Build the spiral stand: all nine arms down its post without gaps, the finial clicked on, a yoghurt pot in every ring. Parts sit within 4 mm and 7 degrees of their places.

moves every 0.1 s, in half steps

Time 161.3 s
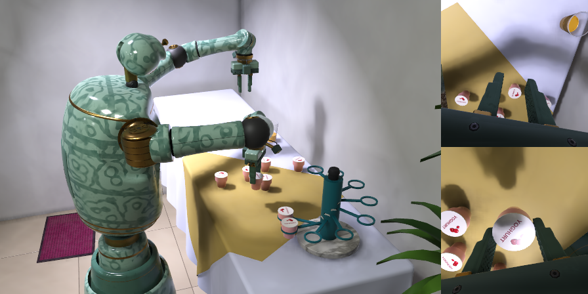C525 R528704615500600501464501407050e519628549 L522657724500600499598500519030e451615719

R551464380
R552468378
R552472378
R552474378
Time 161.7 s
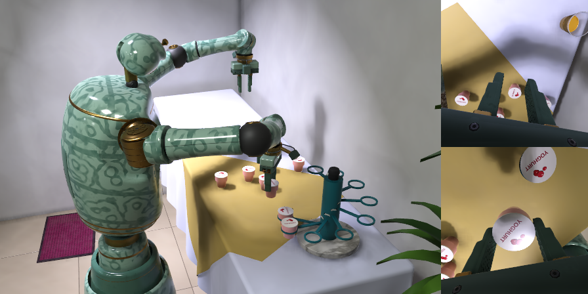C525 R539697589500600501464501407050e518622525 L522657724500600499598500519030e451615719

R552474378
R552476378
R554480378
R554486376
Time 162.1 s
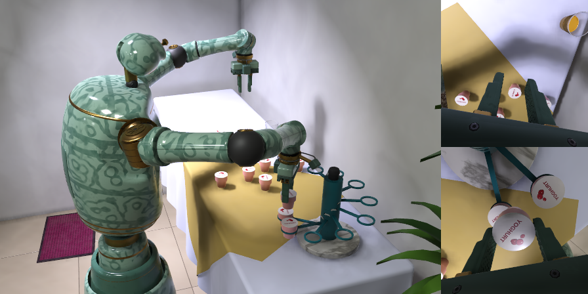C525 R550693564500600501464501407050e512620507 L522657724500600499598500519030e451615719

R552492376
R551498380
R545500394
R538502411
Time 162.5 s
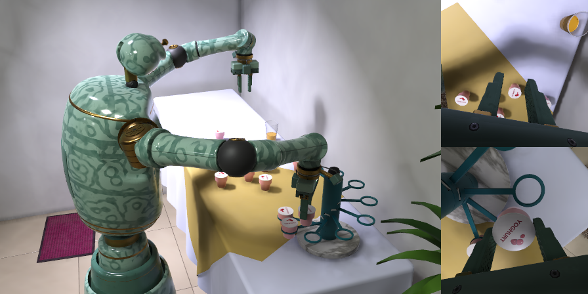C525 R560692540499600501464501407050e506621496 L522656724500600500598500519030e451615719

R527502438
R517502460
R508500480
hold
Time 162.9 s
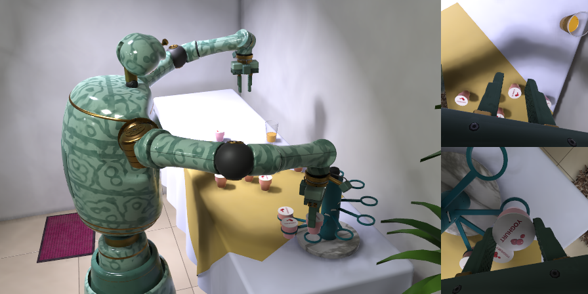C525 R563693532500600501464500407050e504622494 L522656724500600500598500519030e451615719

hold
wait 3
R498498502
hold
R498498500
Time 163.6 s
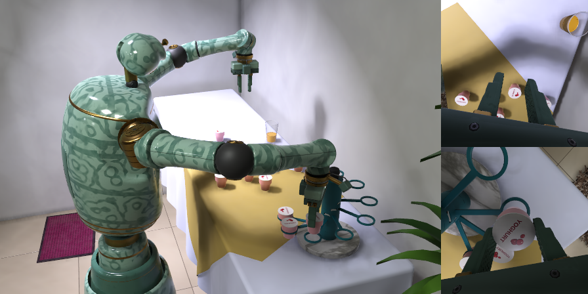C525 R563693533500600500464500407050e504622494 L522656724500600500598500519030e451615719

hold
hold
R498510498
R498522498
R498532498
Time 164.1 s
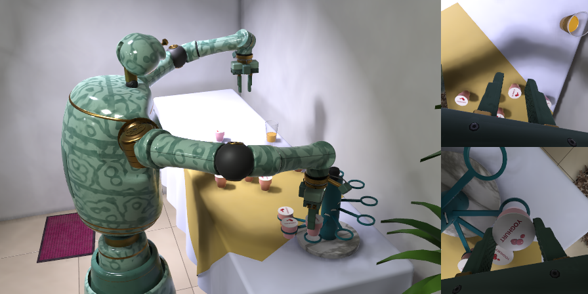C525 R563695532500600500464500407050e505623494 L522656724500600500598500519030e451615719

R498538498
R498538498
R498534500500500498500
R498522500
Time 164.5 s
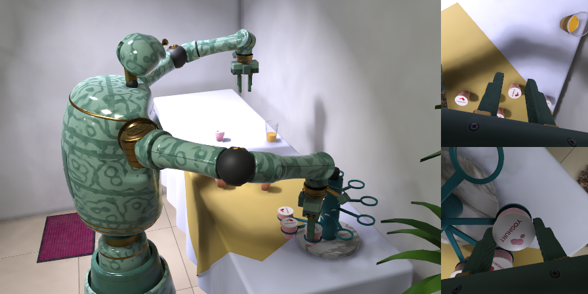C525 R563703532500600500464500407050e505626494 L522657724500600500598500519030e451615719

R498514500
hold
hold
hold
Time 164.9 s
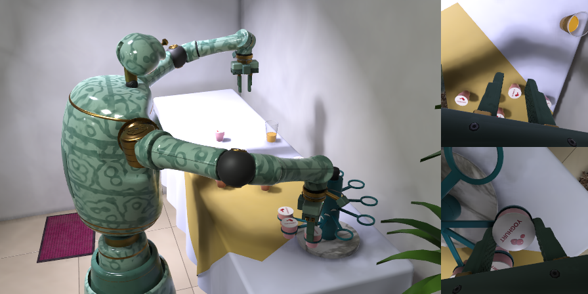C525 R563705532500600500464500407050e505627494 L522656724500600500598500519030e451615719

R500500500500500500516
hold
hold
hold
R498496500
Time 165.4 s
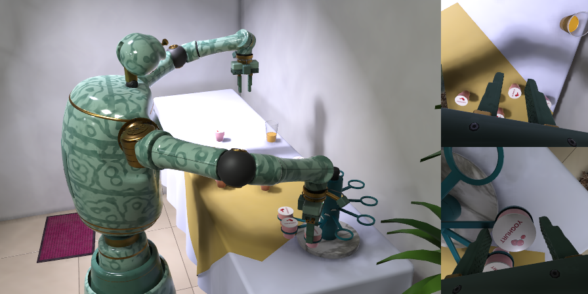C525 R563705532500600500464500407066e506627494 L522657724500600500598500519030e451615719

R498490500
R500480498
R500468498
R497460505
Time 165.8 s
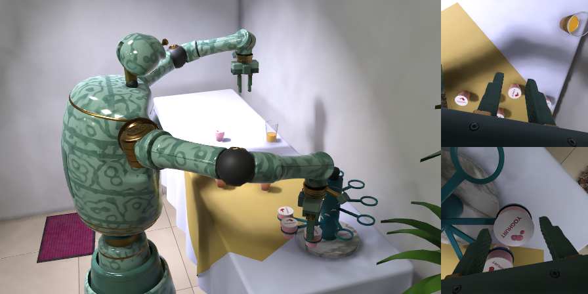C525 R563701532501600500464500407066e505625494 L522657724500600500598500519030e451615719

R495460515
R491464538
R483470570
R478478598
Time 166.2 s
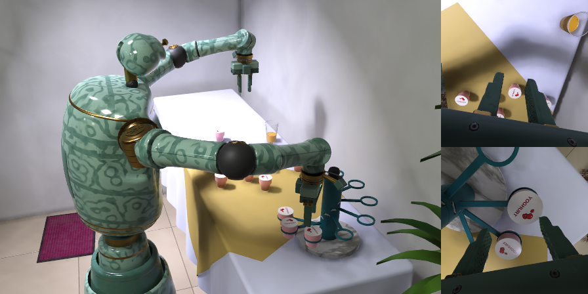C525 R561694541501600500464500407066e506622496 L522656724500600500598500519030e451615719

R472484619
R469490628
R469494628
R469498628
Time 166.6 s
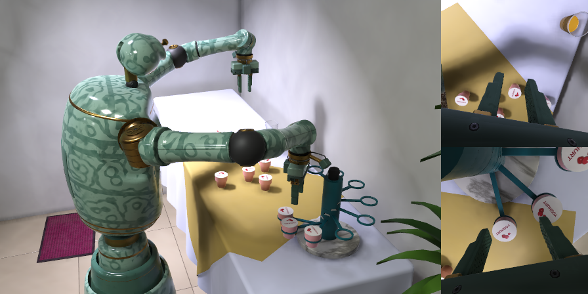C525 R555691567500600500464500407066e513620510 L522657724500600500598500519030e451615719

R470504630
R469514628
R471522626
R471530626
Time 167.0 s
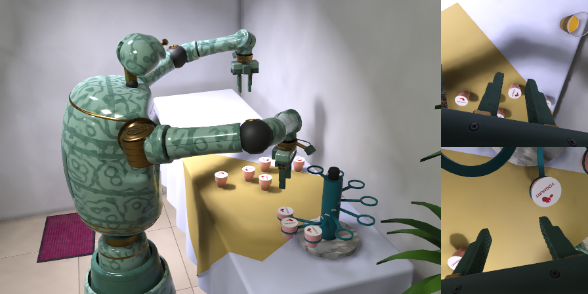C525 R549694594500600499464500407066e519622531 L522657724500600500598500519030e451615719

R471534626
R471534626
R473534623
R474534619
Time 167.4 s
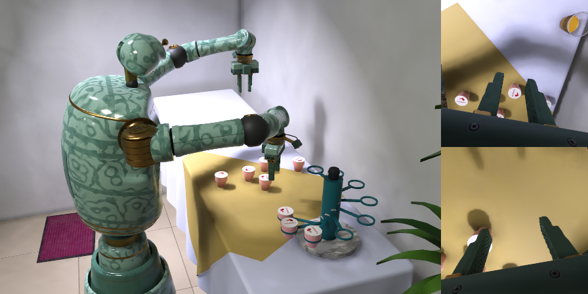C525 R544702621500600499464499407066e518629556 L522657725500600500598500519030e451615719

R473534617
R478528596
R486518566
R495510536
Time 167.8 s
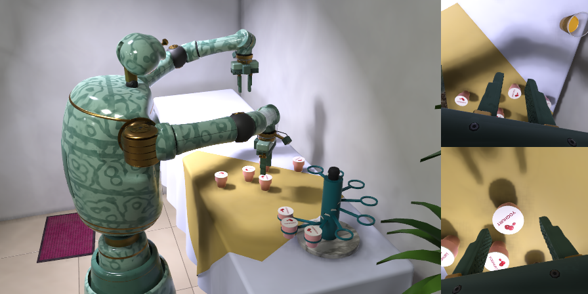C525 R539708642500600499464499407066e510636578 L522657725500600500598500519030e451615719

hold
R500500502
hold
hold
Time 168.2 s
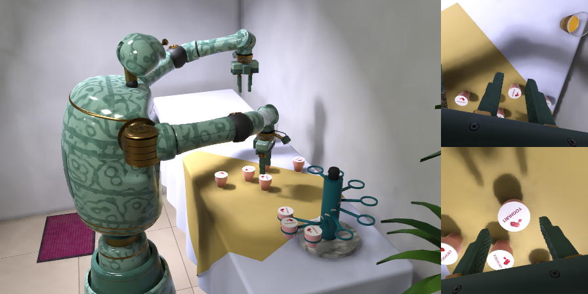C525 R539708644500600500464500407066e509637580 L522657725500600500598500519030e451615719

hold
hold
R502500498
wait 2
R500498500
hold
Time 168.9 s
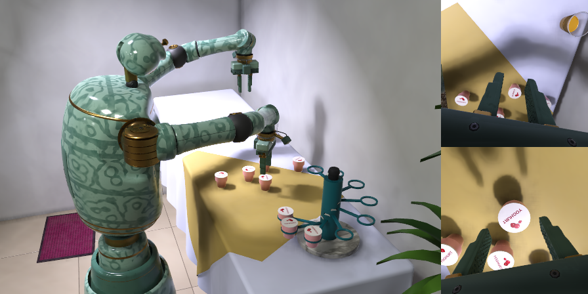C525 R539708643501600500464500407066e509637579 L522657724500600500598500519030e451615719

R498500500
R496514501
R496532501
R496548501
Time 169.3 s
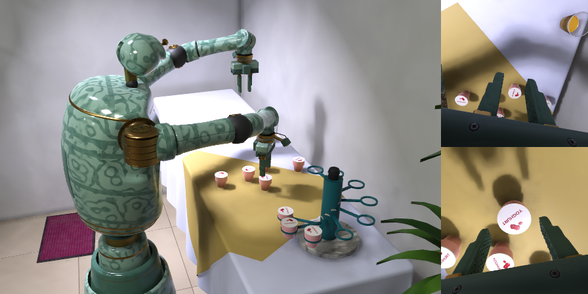C525 R539711644500600500464500407066e508639580 L522656724500600500598500519030e451615719

R496556501500500502497
R496542501
R500524500500500500497
R500508500
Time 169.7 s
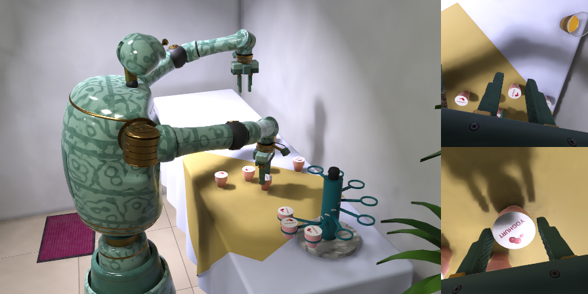C525 R538721644499600500464500407061e506645583 L522657725500600500598500519030e451615719

R498502500502500500497
hold
R500498498500500500497
hold
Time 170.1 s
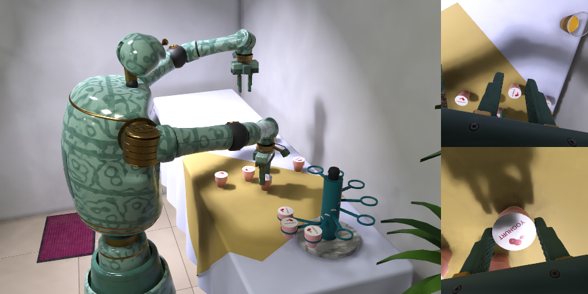C525 R538721644499600500464500407054e506645582 L522657724500600500598500519030e451615719

R500498500500500500497
hold
R498500500500500500497
hold
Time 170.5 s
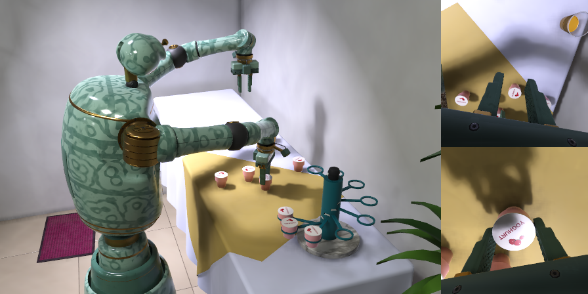C525 R538721644499600500464500407051e506645582 L522657724500600500598500519030e451615719

hold
hold
R501488496
R502474489
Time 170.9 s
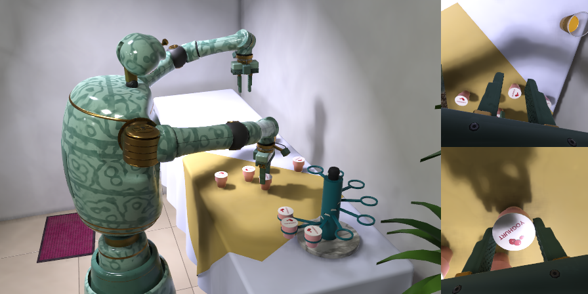C525 R538720643499600500464500407051e506645582 L522657725500600499598500519030e451615719

R508454478
R515438462
R524424445
R529412429
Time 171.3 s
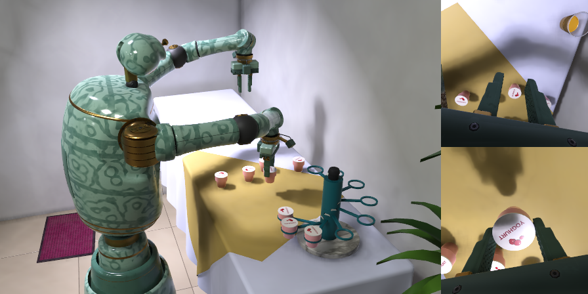C525 R542706634500600500464500407051e513635572 L522657725500600499598500519030e451615719

R533408416
R536406410
R537406407
R537408407498500500500
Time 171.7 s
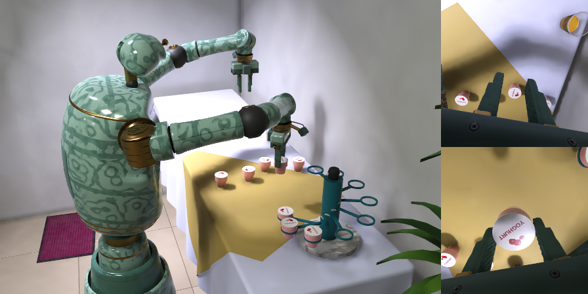C525 R550686616500600501464501407051e518621553 L522657724500600499598500519030e451615719

R537408407
R537408407
R539410405
R541414403
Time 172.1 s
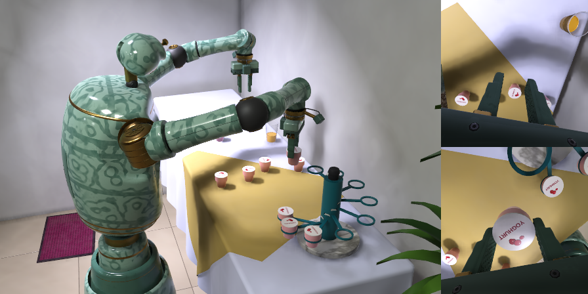C525 R558668596500600501464501407051e517610538 L522657724500600499598500519030e451615719

R542420400
R543424396
R545436392
R546448387
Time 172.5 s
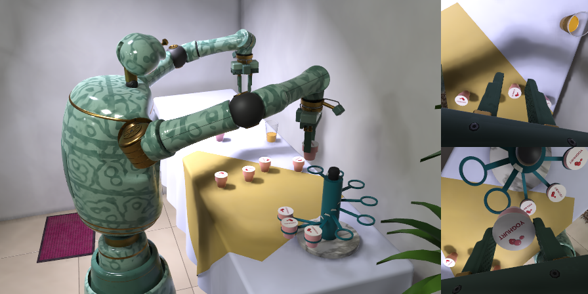C525 R567653574500600501464500407051e513603527 L522657724500600499598500519030e451615719

R547464385
R547480385
R546508389
R542534400
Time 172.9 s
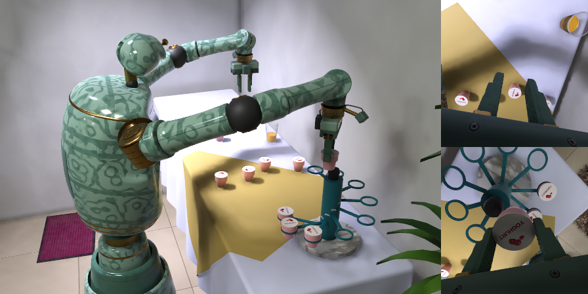C525 R576652550500600501464500407051e511603520 L522656724500600500598500519030e451615719

R537564414
R529584427
R523602439
R519608448
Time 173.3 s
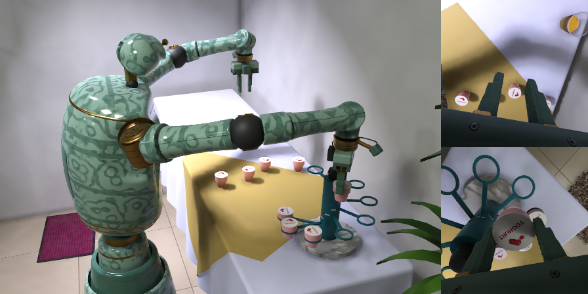C525 R582671535499600500464500407051e513613514 L522656724500600500598500519030e451615719

R516596458
R512580467
R508554478
R506534487
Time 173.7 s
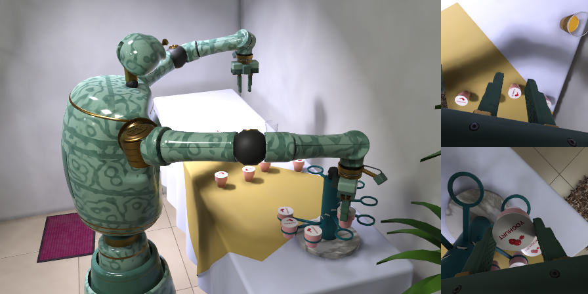C525 R585686529499600500464500407051e515622513 L522656724500600500598500519030e451615719

R503514493
R500504498
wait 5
R498498500
hold
